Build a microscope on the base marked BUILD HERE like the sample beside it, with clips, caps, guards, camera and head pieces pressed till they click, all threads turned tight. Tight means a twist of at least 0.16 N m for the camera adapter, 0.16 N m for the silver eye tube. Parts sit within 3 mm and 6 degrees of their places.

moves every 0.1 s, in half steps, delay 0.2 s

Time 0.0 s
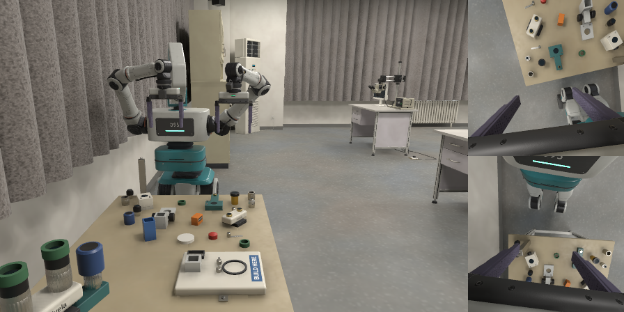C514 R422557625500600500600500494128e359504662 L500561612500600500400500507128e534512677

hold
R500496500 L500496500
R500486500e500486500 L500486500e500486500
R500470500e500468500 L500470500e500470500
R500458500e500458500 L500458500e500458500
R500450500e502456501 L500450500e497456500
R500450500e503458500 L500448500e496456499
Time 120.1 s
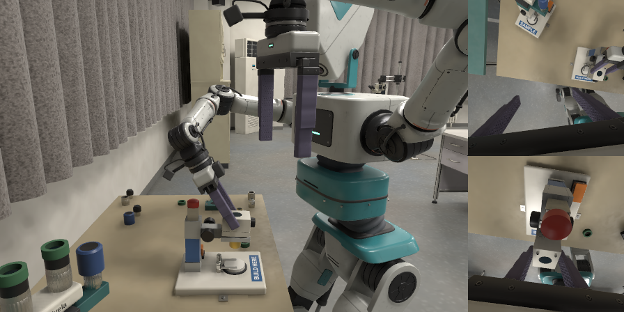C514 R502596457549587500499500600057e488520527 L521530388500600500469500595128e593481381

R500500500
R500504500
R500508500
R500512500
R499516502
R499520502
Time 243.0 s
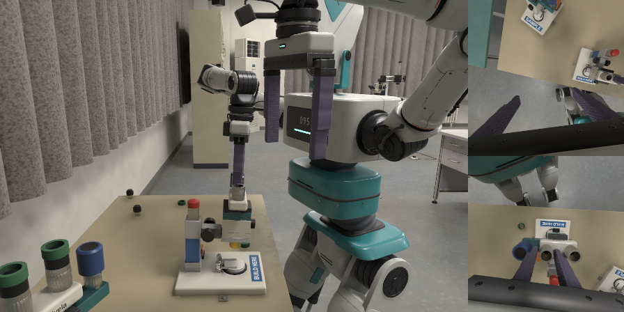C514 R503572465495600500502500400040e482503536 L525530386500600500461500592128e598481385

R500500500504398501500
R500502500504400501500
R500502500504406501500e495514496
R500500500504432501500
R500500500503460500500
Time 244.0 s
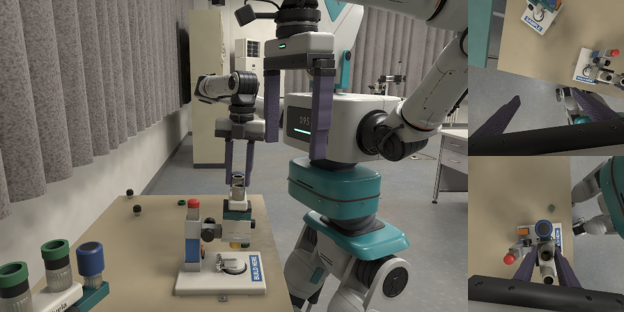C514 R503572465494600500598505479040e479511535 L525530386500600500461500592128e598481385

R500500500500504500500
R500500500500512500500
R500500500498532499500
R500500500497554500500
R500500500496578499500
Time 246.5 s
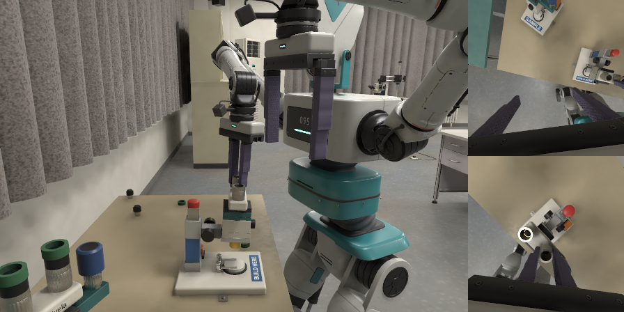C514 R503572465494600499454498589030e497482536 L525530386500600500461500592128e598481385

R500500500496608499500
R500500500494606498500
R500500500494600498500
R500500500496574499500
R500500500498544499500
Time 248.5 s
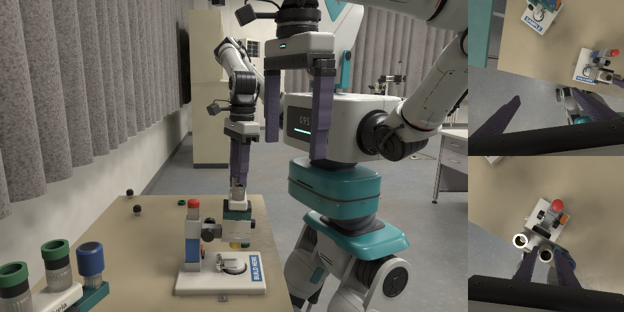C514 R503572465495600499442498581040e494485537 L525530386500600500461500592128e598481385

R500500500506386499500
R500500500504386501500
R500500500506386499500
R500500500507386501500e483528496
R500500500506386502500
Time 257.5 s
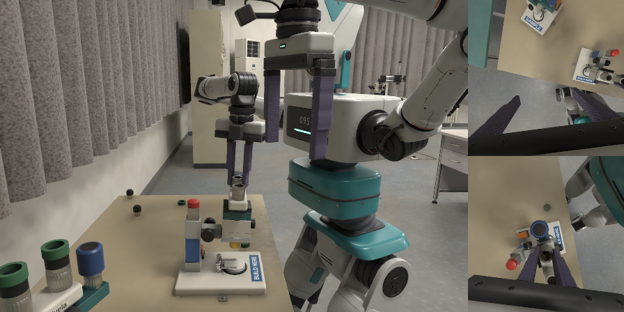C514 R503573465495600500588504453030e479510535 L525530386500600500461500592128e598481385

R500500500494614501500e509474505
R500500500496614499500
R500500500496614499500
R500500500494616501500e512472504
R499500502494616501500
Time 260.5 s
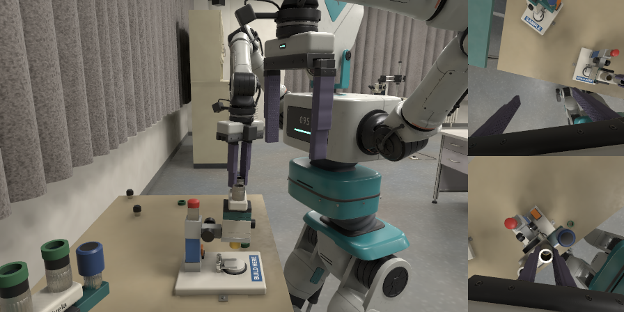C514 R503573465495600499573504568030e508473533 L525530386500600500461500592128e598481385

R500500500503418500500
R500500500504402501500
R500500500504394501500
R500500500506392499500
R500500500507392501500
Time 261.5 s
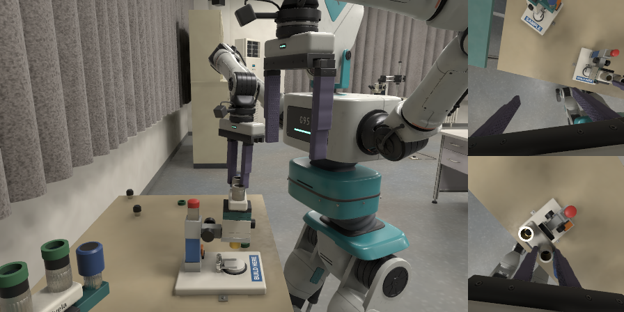C514 R503573465495600500419496559040e490489537 L525530386500600500461500592128e598481385

R500500500506390499500e483526499
R500500500504390501500
R500500500504394501500
R500500500507402501500
R500500500504428501500
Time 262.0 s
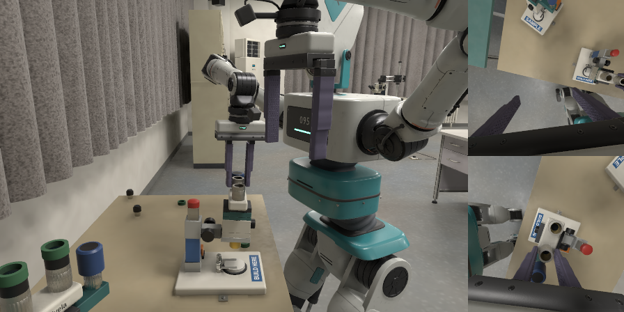C514 R503573465495600499409495460040e485497537 L525530386500600500461500592128e598481385

R500500500503458500500
R500500500500482500500
R503502500500496500500
hold
R500500500
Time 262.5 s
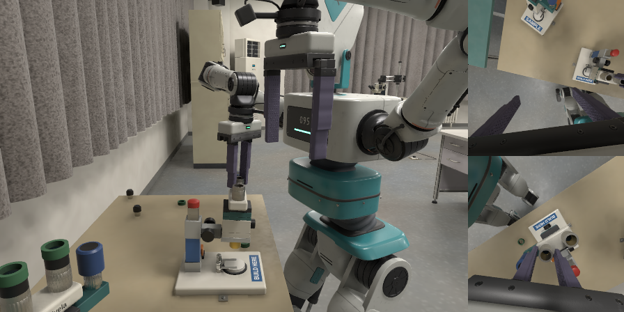C514 R503573465495600499437496422040e483500537 L525530386500600500461500592128e598481385

R500500500500502500460
R500500500500506500500
R500500500500514500500
R500500500498534499500
R500500500496558499500e510480503
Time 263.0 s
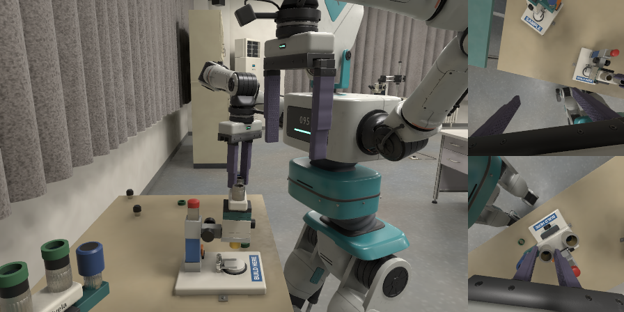C514 R503573465495600500435497424040e483500536 L525530386500600500461500592128e598481385

R498500499494582501500
R500500500494600501500
R500500500496608499500
R500500500496610499500e523468500
R500500500494610501500
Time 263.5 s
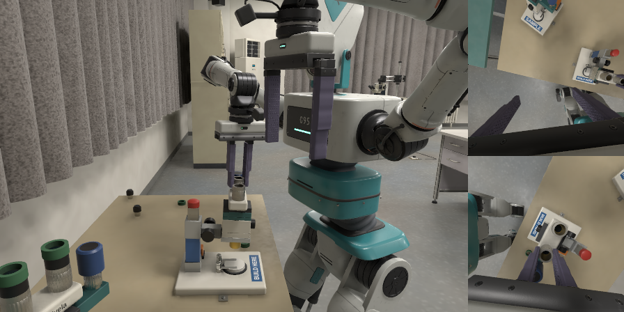C514 R503573465495600499403495476030e486495537 L525530386500600500461500592128e598481385

R500500500494612501500
R500500500494612501500
R500500500496610499500e529464495
R500500500496610499500
R500500500494612501500
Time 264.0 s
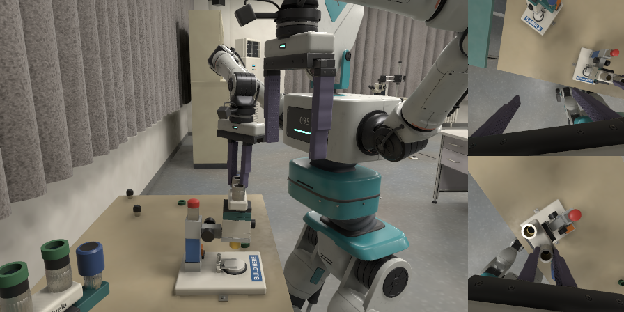C514 R503573465495600499440498580030e494485536 L525530386500600500461500592128e598481385

R499500502494612501500
R499500502496610499500
R500500500496608499500
R500500500496602499500
R499500502497574500500
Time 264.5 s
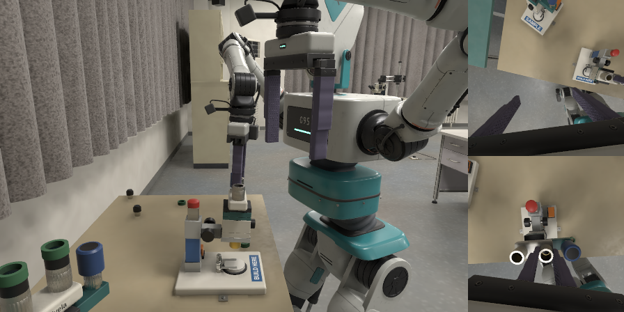C514 R503573465495600499539503592030e504476534 L525530386500600500461500592128e598481385

R499500502497544500500
R502500501498522499500
hold
hold
R500500500500506500500
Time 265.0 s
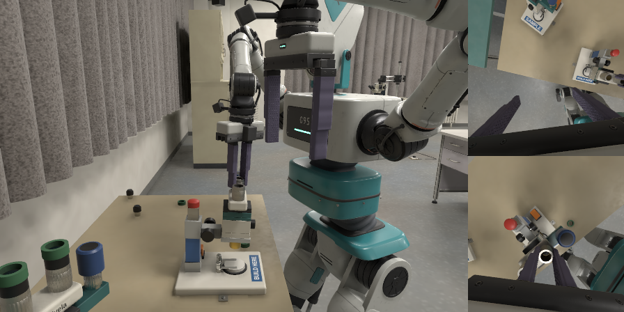C514 R503573465495600499576504565030e508473533 L525530386500600500461500592128e598481385

hold
R500500500500506500520
hold
hold
hold
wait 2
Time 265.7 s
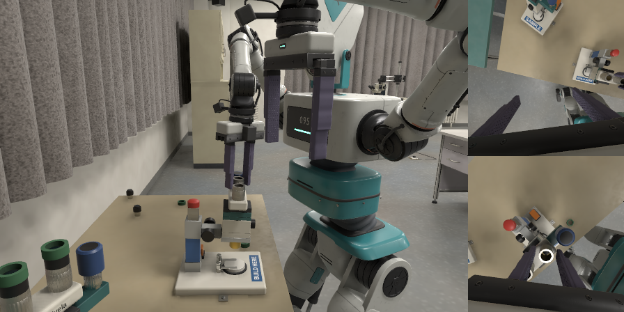C514 R503573465495600499578504563050e508473533 L525530386500600500461500592128e598481385

R500492500
R500480500
R496466505
R488454511502498501500e511488522
R470458527
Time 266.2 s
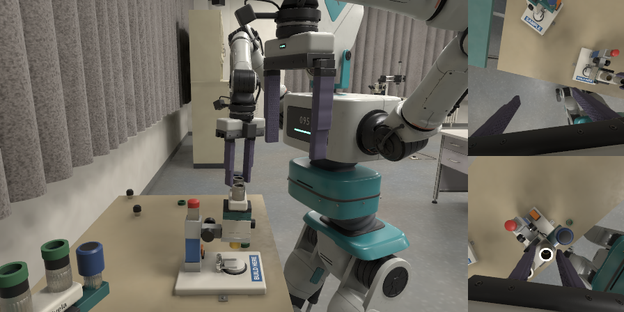C514 R503569465495600499578505563050e509472535 L525530386500600500461500592128e598481385

R447478550504496501500
R425494571506494502500
R412500583507492503500e456524570
R409500588506492505500e444540579
R406500588506492505500e456540577
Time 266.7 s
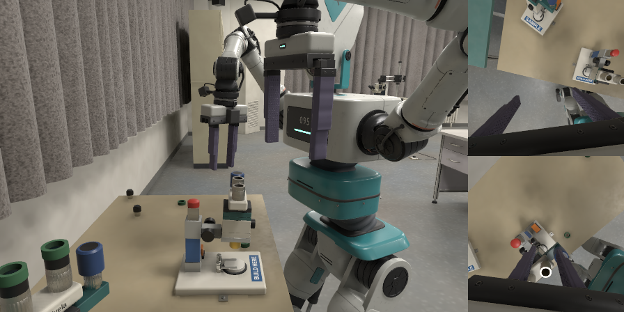C514 R489563478493600502575504566050e507472545 L525530386500600500461500592128e598481385

R404500587508492506500e462544572
R404502587508492506500e466546568
R405514586508492506500e467554563
R408534585508492506500e468562559
R412552581508494506500e470566553
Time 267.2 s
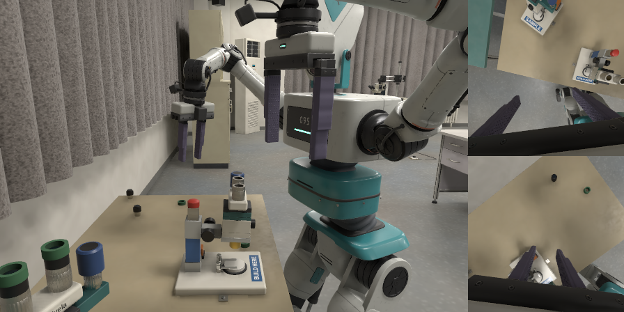C514 R461564505488599508569503572050e493487570 L525530386500600500461500592128e598481385

R416566576506494505500e474566546
R418576573505492507500e479566542
R422580571505492507500e483566537
R422578571505494507500e485564529
R422578571505494507500
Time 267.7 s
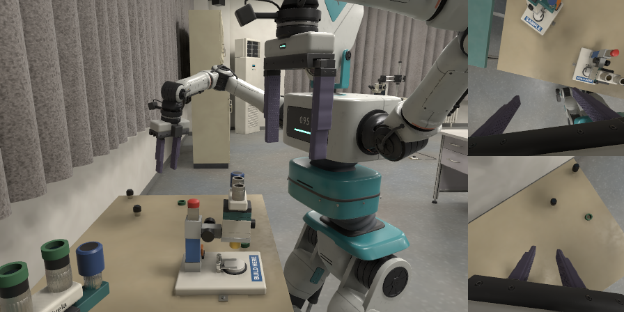C514 R438583526483598512564501577050e486506583 L525530386500600500461500592128e598481385

R421578570505494507500e491554518
R421578570505494507500e488556511
R421580570505492507500
R421578570503492505500
R426572564502494507500
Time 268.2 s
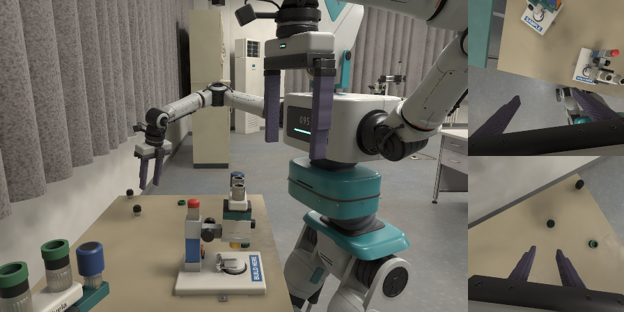C514 R417605546479596516559500581050e483521587 L525530386500600500461500592128e598481385

R437560552502494507500
R453542536
R473522517502498504500
R487508503
R496502499
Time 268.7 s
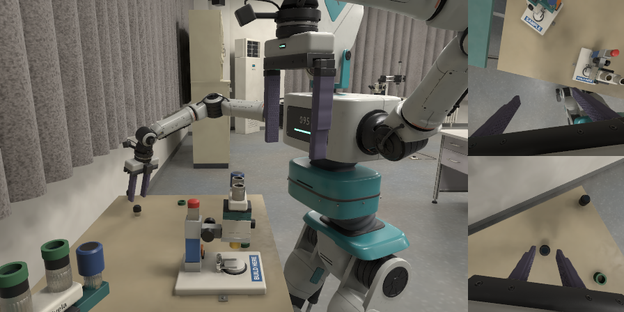C514 R403619560475595517556500583050e480529584 L525530386500600500461500592128e598481385

hold
hold
R500510500
R500524500
R501542498
R500548497
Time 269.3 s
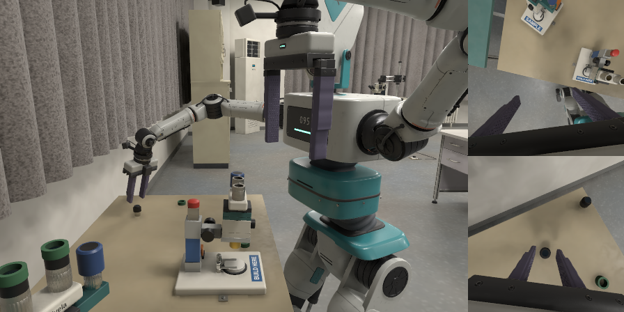C514 R402620560474595517556500583050e480530584 L525530386500600500461500592128e598481385

R500538500
R500520500
R500508500
hold
hold
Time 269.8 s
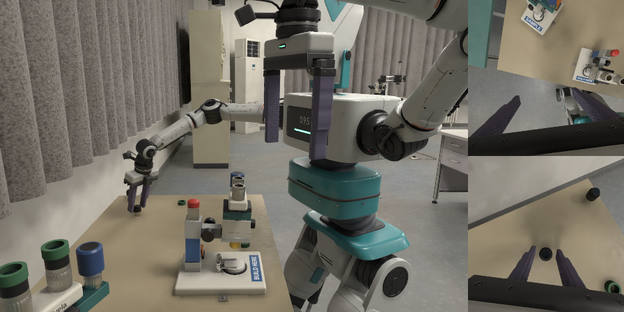C514 R402630560474595517556500583050e479535581 L525530386500600500461500592128e598481385

hold
R500500500500500500460
R500500500500500500460
R500500500500500500460
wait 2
R500500500500500500467
hold
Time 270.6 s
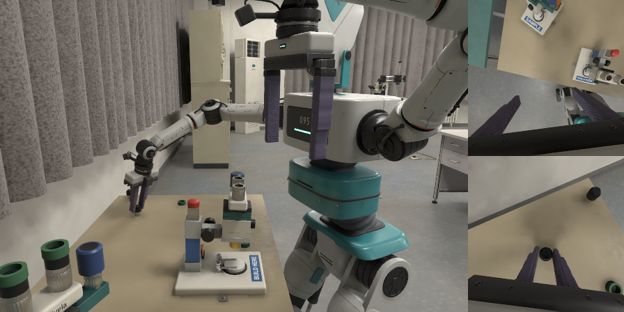C514 R402630560474595517556500583030e479535581 L525530386500600500461500592128e598481385

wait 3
R503494497
R506486492
R520464478
R538436459e512454517
R554416443499498502500
R563414435
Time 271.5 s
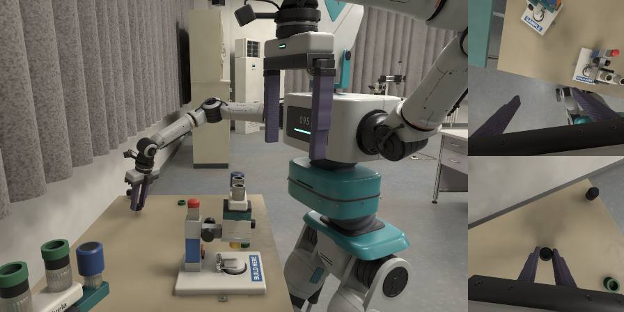C514 R404626557474595517556500583030e479532583 L525530386500600500461500592128e598481385

R565416429
R566416427
R566414427501498498500
R566414427e503452480
R567416426500498500500e503450474
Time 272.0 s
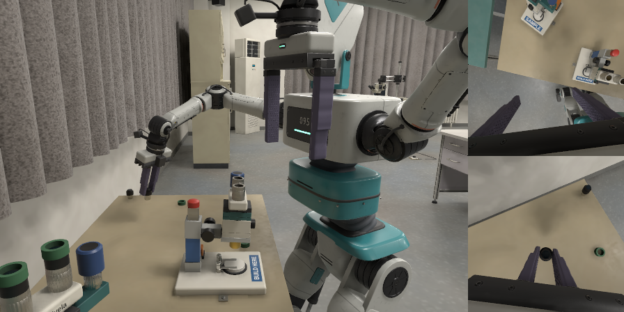C514 R422601537472595517555501584030e483517585 L525530386500600500461500592128e598481385

R567416426e502452468
R568416429e503452461
R566416427
R566416427500498500500
R566418427
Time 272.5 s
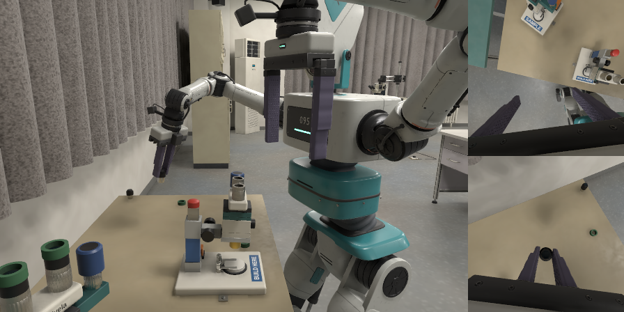C514 R440577518471594516553501585030e484504576 L525530386500600500461500592128e598481385

R567422426
R571428421500498500500
R575446416e518454427
R580468413
R583486410499498502500
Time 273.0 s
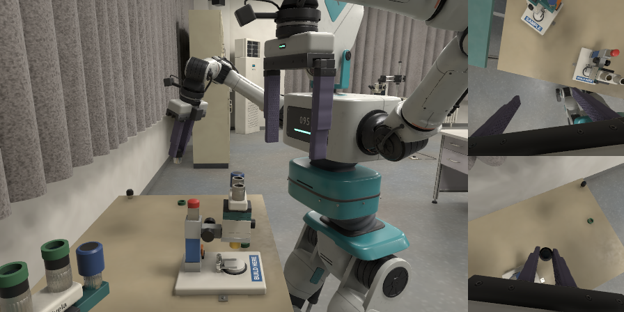C514 R460556497470594516552502586030e487491558 L525530386500600500461500592128e598481385

R583496410
R584500408499498502500
R584500408
R583500410500498500500
R580500413
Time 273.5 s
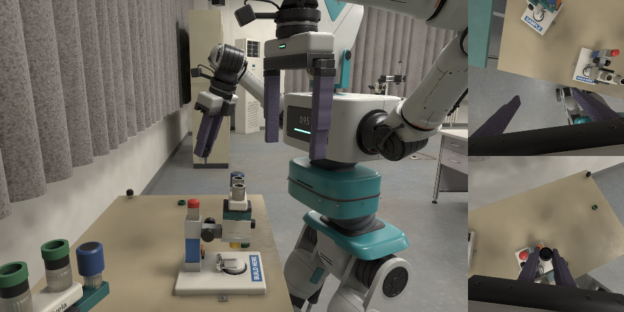C514 R483553472469594516551502586030e494486532 L525530386500600500461500592128e598481385

R570508423497498500500
R555520439
R537524460499498502500
R520520478
R508514491
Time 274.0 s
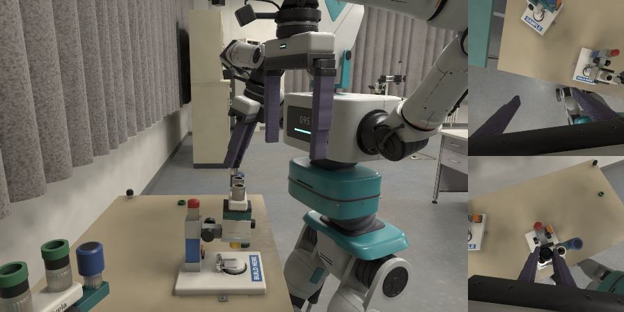C514 R501556451468593516550503587030e504487512 L525530386500600500461500592128e598481385

hold
hold
hold
hold
R500502500
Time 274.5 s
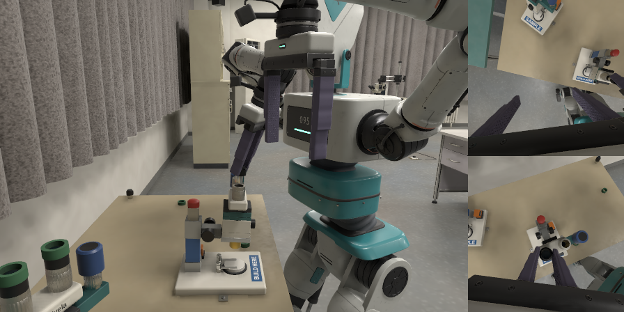C514 R503558449468593515549503587030e505488511 L525530386500600500461500592128e598481385

R499504502
R499506502
R499508502
R500510500
R500510500
R500510500
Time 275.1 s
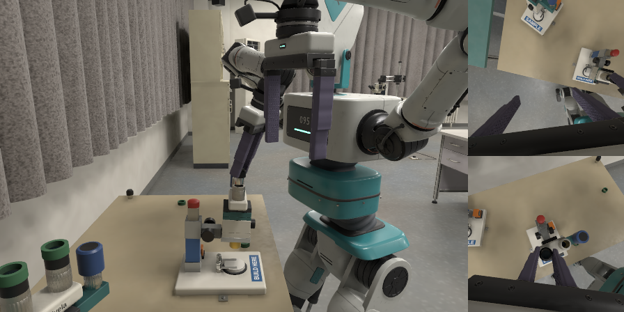C514 R503560450468593515549503587030e504488511 L525530386500600500461500592128e598481385

R499510502
R500510500
R500512500
R500512500
R500510500
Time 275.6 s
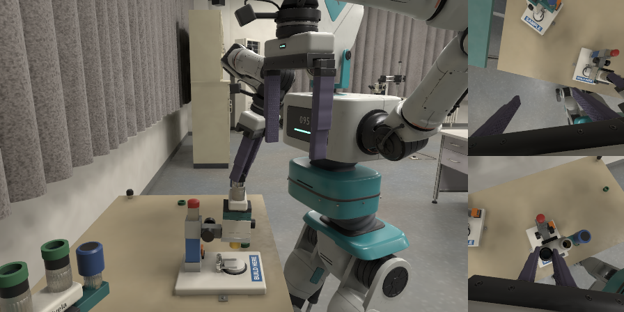C514 R503563450467593515549503587030e503489511 L525530386500600500461500592128e598481385

R500510500
R500512500
R500510500
hold
hold
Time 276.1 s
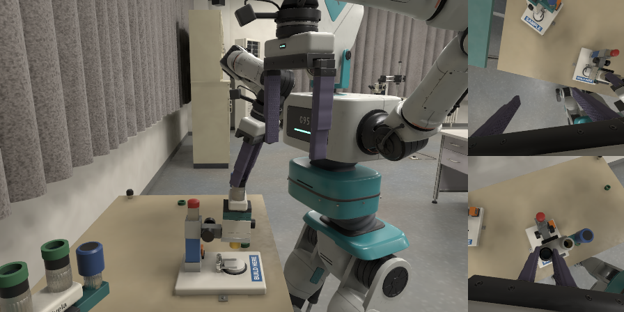C514 R503566450467593515549503587030e503491510 L525530386500600500461500592128e598481385

hold
R500500500
hold
hold
hold
R500500500500500500520
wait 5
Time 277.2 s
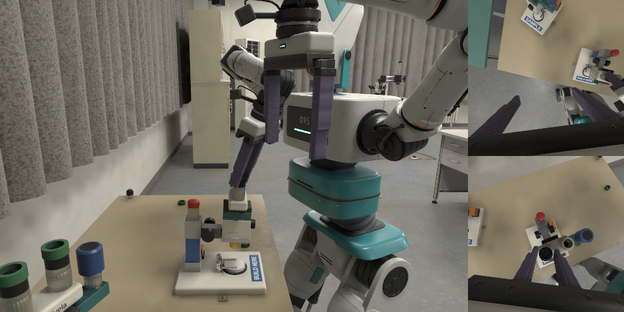C514 R503566450467593515549503587050e503491510 L525530386500600500461500592128e598481385

R499496502
R496486502
R490472510
R479456526
R464454548500498500500
R443472574502498501500
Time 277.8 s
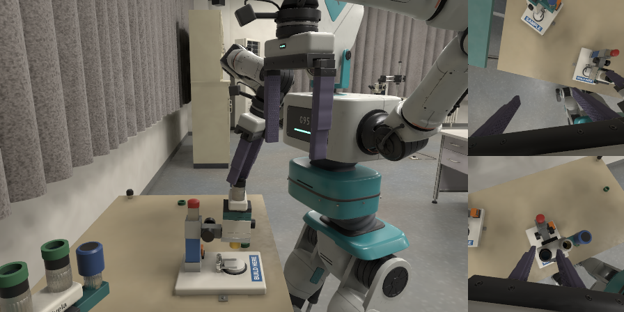C514 R502563450467593515549503587050e503489512 L525530386500600500461500592128e598481385

R429492592503498503500
R421498598503496503500
R420498600503496503500
R421500601505498504500
R421500601505498504500
